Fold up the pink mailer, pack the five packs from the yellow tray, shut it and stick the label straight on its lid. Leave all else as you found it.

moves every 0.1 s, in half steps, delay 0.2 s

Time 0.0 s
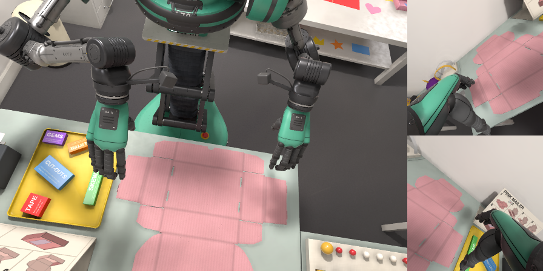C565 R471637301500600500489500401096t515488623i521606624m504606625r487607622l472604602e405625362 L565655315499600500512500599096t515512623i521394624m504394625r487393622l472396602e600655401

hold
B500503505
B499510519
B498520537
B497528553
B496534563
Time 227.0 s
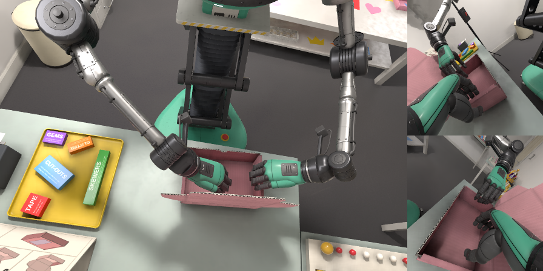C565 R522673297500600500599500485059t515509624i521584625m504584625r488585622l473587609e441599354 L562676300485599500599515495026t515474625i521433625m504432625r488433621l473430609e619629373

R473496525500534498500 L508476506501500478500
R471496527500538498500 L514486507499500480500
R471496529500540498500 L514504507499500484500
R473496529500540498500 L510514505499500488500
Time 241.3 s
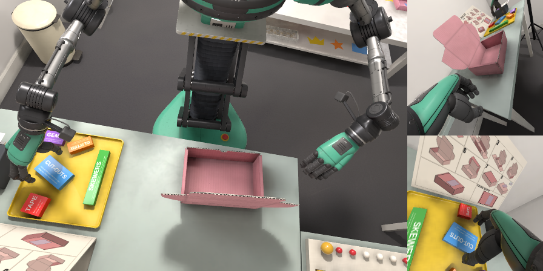C565 R410675303500600500441500419080t515499624i524594625m506594625r490540566l479539560e426638408 L597671309489599491579514559026t515474625i521432625m504433626r488433621l473430609e643627406

R508534499
R508544499
R506542498
R502540499
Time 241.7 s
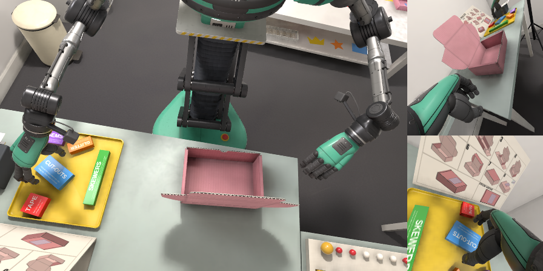C565 R411679303500600500441500419080t515499624i524594625m506594625r490540566l479539560e427639408 L597671309489599491579514559026t515474625i521432625m504433626r488433621l473430609e643627406

R500534500
R500520500
hold
R500500500
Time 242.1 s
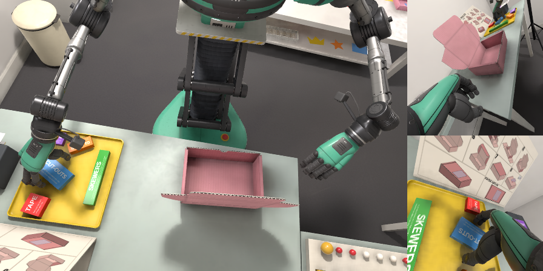C565 R411687302500600500441500419080t515499624i524594625m506594625r490540566l479539560e429641408 L597671309489599491579514559026t515474625i521432625m504433626r488433621l473430609e643627406

hold
Rt500502500i500496500m500497500
Rt500505500i500494500m500495500
Ri500494500m500495500
Rt500504500i500494500m500495500
Rt500504500i500494500m500495500
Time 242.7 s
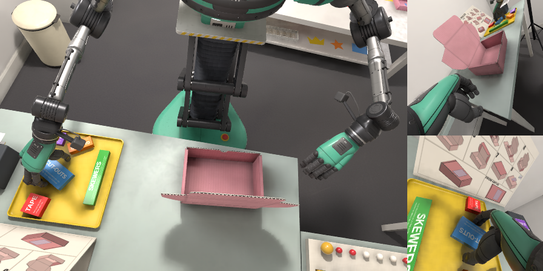C565 R411688302500600500441500419073t515502624i524589625m506591625r490540566l479539560e430641408 L597671309489599491579514559026t515474625i521432625m504433626r488433621l473430609e643627406

Rt500504500i500494500m500495500
Rt500504500i500495500m500495500
Rt500504500i500495500m500495500
Rt500504500i500495500m500495500
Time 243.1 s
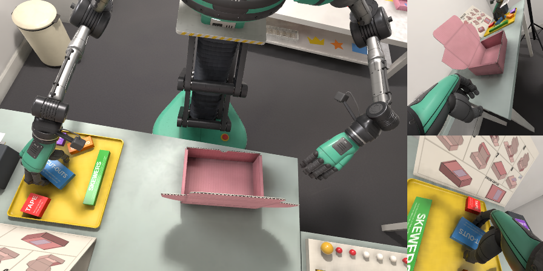C565 R411688302500600500441500419062t515507624i524582625m506585625r490540566l479539560e430641408 L597671309489599491579514559026t515474625i521432625m504433626r488433621l473430609e643627406

Rt500504500i500495500m500495500
Rt500499500i500500501m500495500
Ri500501500m500495500
Rt500504500i500498500m501500500
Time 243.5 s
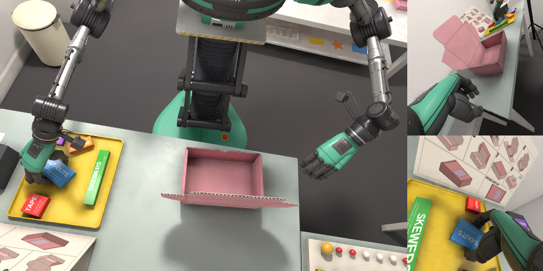C565 R411688302500600500441500419054t515509624i524578626m506579625r490540566l479539560e430641408 L597671309489599491579514559026t515474625i521432625m504433626r488433621l473430609e643627406

Rt501511499i500495499m500499499r500500498l500500498
Rt501517499i499493499m500496499r500500497l501500497
Ri499493499m500494499
Rt501515499i499491499m500492499r500500497l501501497
Rr500500497
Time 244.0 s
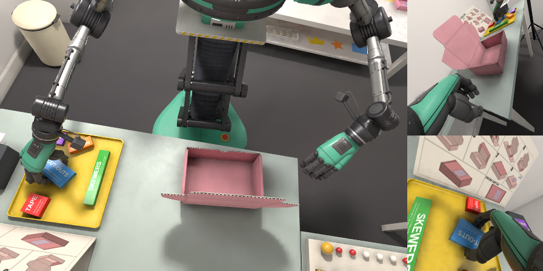C565 R411688302500600500441500419052t515511624i524578625m506579625r490540565l479539558e430641408 L597671309489599491579514559026t515474625i521432625m504433626r488433621l473430609e643627406

Rr500500497l500500498
Rr500500497l500500498
hold
R501494502r500500497l500501498
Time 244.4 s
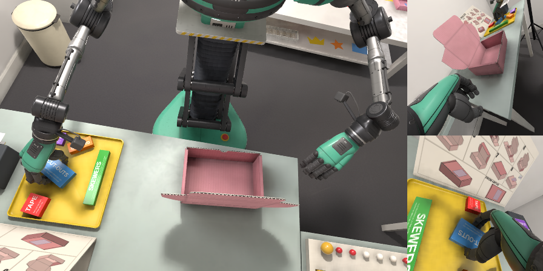C565 R411688302500600500441500419051t515511625i524577625m506578625r490540560l479540555e430641408 L597671309489599491579514559026t515474625i521432625m504433626r488433621l473430609e643627406

R501474502
R502452499
R506434500t500516498r499501498l500501498e481484496
R515428501
R529438502
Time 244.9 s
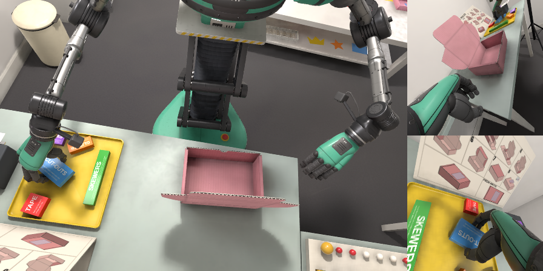C565 R411683303500600499441499419051t515511625i524577625m506578625r491540558l479541553e429640408 L597671309489599491579514559026t515474625i521432625m504433626r488433621l473430609e643627406

R536460504r500502499
R527480503
hold
hold
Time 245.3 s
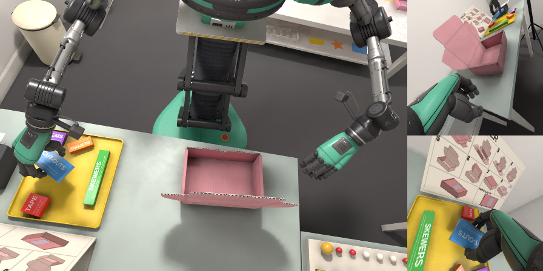C565 R416671303500600499441499419051t515512624i524577625m506578625r490541556l478541551e427638407 L597671309489599491579514559026t515474625i521432625m504433626r488433621l473430609e643627406

hold
R524498502500496500500
R555494503500490500500
R588492505500484500500
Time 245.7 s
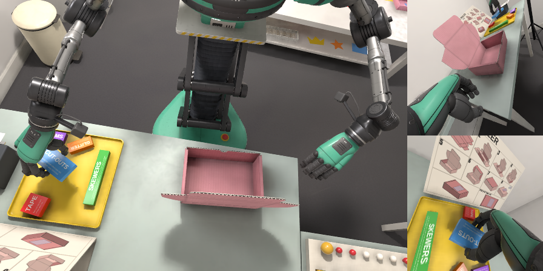C565 R417670303500600500441500419051t515512624i524577625m506578625r490543556l478541551e427639407 L597671309489599491579514559026t515474625i521432625m504433626r488433621l473430609e643627406

R609490506500482500500
R621488508500480500500
R622488507502480499500
R621488508502478499500
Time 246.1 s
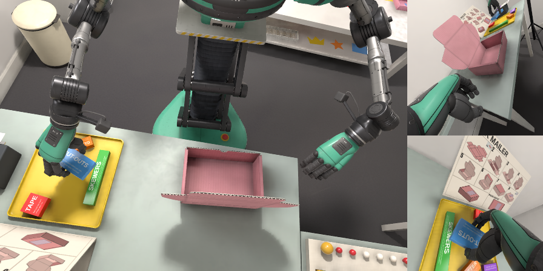C565 R433669304500600499449499414051t515512624i524577625m506578625r490543556l478541551e430641407 L597671309489599491579514559026t515474625i521432625m504433626r488433621l473430609e643627406

R622488507500478500500
R622488507500480500500e529514470
R622490505500480500500
R620492502502482499500
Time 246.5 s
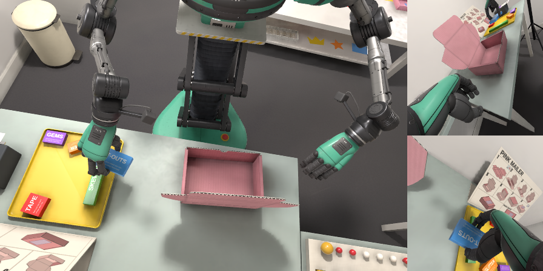C565 R458666305499600500463499407051t515512624i524577625m506578625r490543556l478541551e435644403 L597671309489599491579514559026t515474625i521432625m504433626r488433621l473430609e643627406

R623496498501482497500
R624498494501484497500
R622500490500486500500t502515498i500492499m499492498
R622502488500490500500
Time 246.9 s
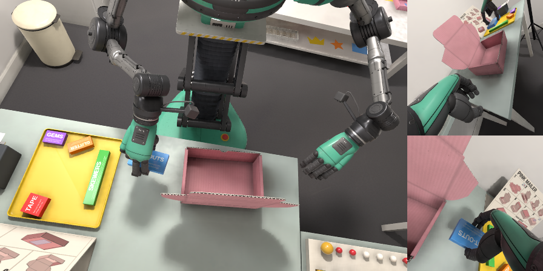C565 R483665306499600500475500403051t515512624i524577625m506578625r490543556l478541551e444648395 L597671309489599491579514559026t515474625i521432625m504433626r488433621l473430609e643627406

R621504486499490498500
R623502486499488498500e553488442
R623502486499488498500e534472425
R619502487500490500500e545470432
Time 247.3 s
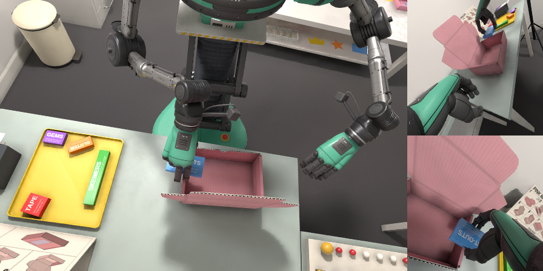C565 R509665303499600500483500401051t516511624i524577625m506577625r490543556l478541551e459650386 L597671309489599491579514559026t515474625i521432625m504433626r488433621l473430609e643627406

R615506489500490500500e566480454
R595520492499490498500e562490477
R568542494499492498500
R533562496
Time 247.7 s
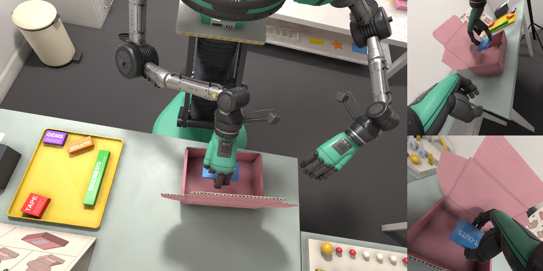C565 R533666300499600500491500400051t516511624i524577625m506577625r490543556l478541551e470644372 L597671309489599491579514559026t515474625i521432625m504433626r488433621l473430609e643627406

R510576498
R497574499
R496564501
R498546501t500516498m500493498
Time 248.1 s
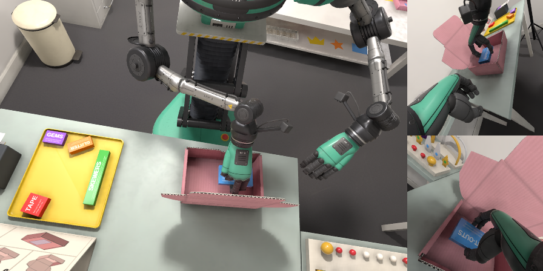C565 R543677299499600500495500400051t516511624i524577625m506577625r490543556l478541551e475645373 L597671309489599491579514559026t515474625i521432625m504433626r488433621l473430609e643627406

R498532501
R498514501
hold
hold
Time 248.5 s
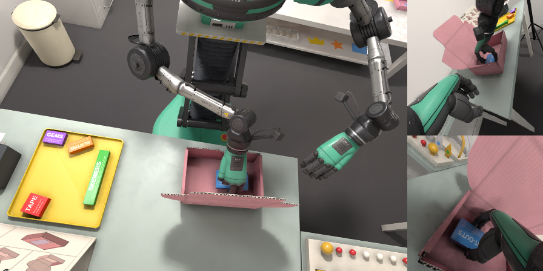C565 R543687299499600500495500400051t515511624i524577625m506577625r490543556l478541551e475646375 L597671309489599491579514559026t515474625i521432625m504433626r488433621l473430609e643627406

Rt500512499i499494499m500495499
R498504501t500504500i500498500m500498500
Rt500499500i500501500m500501500
Rt500499500i500501500m500501500
Rt500498500i500502500m500502500
Rt500498500i500502500m500502500
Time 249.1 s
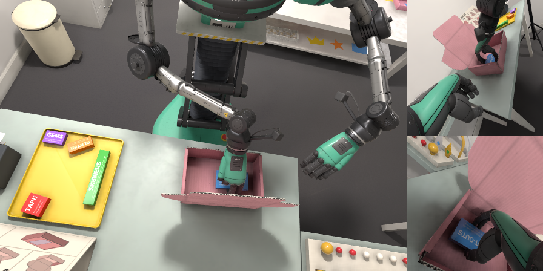C565 R543688299500600499494499400053t515510624i524578625m506578625r490543556l478541551e475647375 L597671310489599491579514559026t515474625i521432625m504433626r488433621l473430609e643627406

Rt500495500i500508500m500506500r500499501l500499501
Rt500491500i500515500m500511500r500497503l501498503
Ri499518499m500511500r500498506l501498505
Rt500496500i499514499
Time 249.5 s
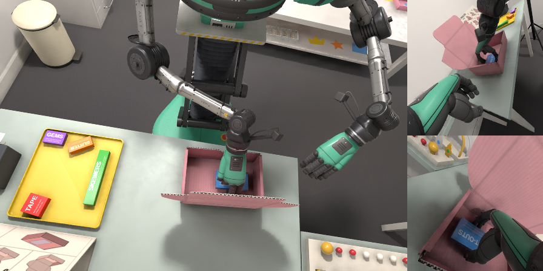C565 R543688299500600500495499400062t515506624i524583625m506583625r490542556l478541551e475647376 L597671309489599491579514559026t515474625i521432625m504433626r488433621l473430609e643627406

Ri500502500r500500503
Ri500496500r500500502l500500502
R500496500r500500502
R500488500i500497500r500500502l500500502
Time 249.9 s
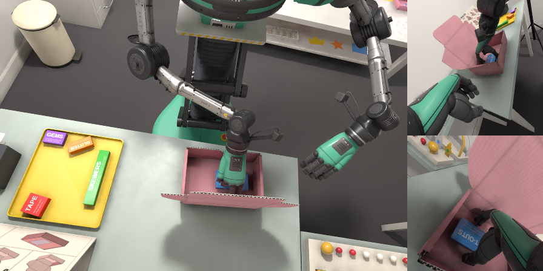C565 R543688299499600500494500400079t515500624i524597625m506592625r490540562l479539556e475647376 L597671309489599491579514559026t515474625i521432625m504433626r488433621l473430609e643627406

R500474500r500500502l500500502
R500452500r500500502
R500432500r500500502e499488481
R498414501e500484477
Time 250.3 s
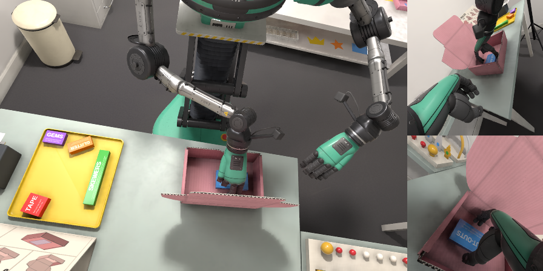C565 R542685299499600500494500400077t515500624i524593625m506592625r490540564l478539559e475646375 L597671309489599491579514559026t515474625i521432625m504433626r488433621l473430609e643627406

R487408500e496486478
R455432506502502499500e472496494
R418462510500504500500
R387486513500504500500
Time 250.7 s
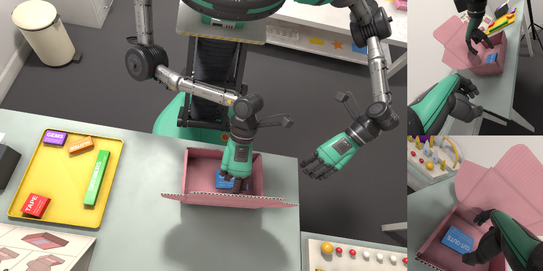C565 R541667299500600499494499400077t515500624i524593625m506592625r490540566l478539559e474644372 L597671309489599491579514559026t515474625i521432625m504433626r488433621l473430609e643627406

R373496514501504502500
R369500515503504501500
R371498515502506499500e404494547
R370498513500506500500e404486551
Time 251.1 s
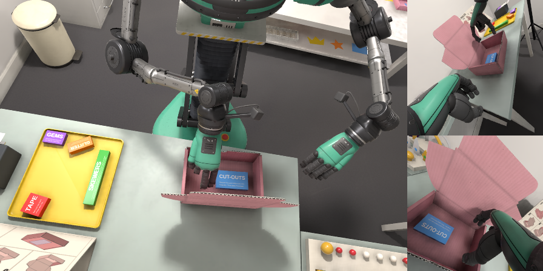C565 R518665302500600499491499400077t515500624i524593625m506592625r490540566l478539559e460646377 L597671309489599491579514559026t515474625i521432625m504433626r488433621l473430609e643627406

R370498513501504502500e407478554
R368498507501504502500
R369498498500506500500
R372500484500506500500
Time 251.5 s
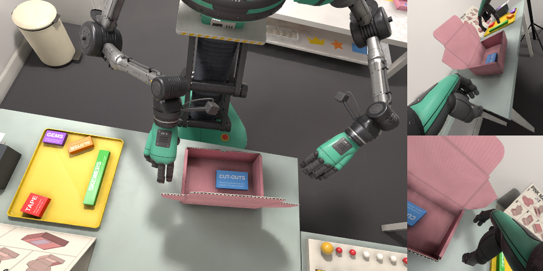C565 R491664305500600500488500401077t515500624i524593625m506592625r490540566l478539559e440643388 L597671309489599491579514559026t515474625i521432625m504433626r488433621l473430609e643627406

R374502471501506502500
R376502459501508502500
R377502457500508500500
R377500457500508500500
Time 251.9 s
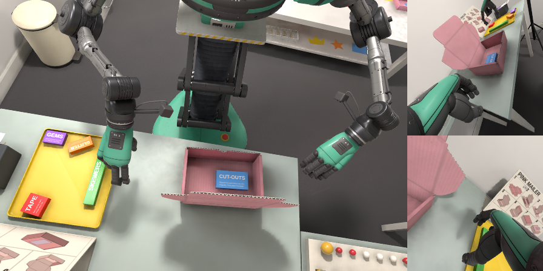C565 R465665301499600500484500401077t515500624i524593625m506592625r490540566l478539559e427636397 L597671309489599491579514559026t515474625i521432625m504433626r488433621l473430609e643627406

R377500457500506500500
R377502457498506501500
R377504457498508501500
R377502457498508501500
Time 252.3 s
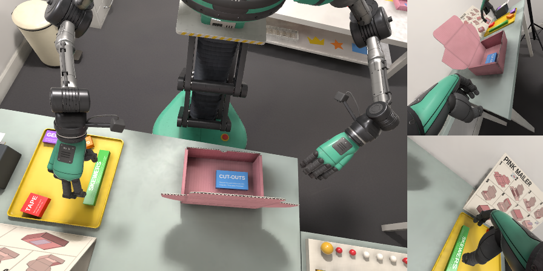C565 R440665292500600501479500402077t515500624i524593625m506592625r490540566l478539559e421631397 L597671309489599491579514559026t515474625i521432625m504433626r488433621l473430609e643627406

R379504456498508501500
R387516461498506501500
R404528466500506500500
R438542478
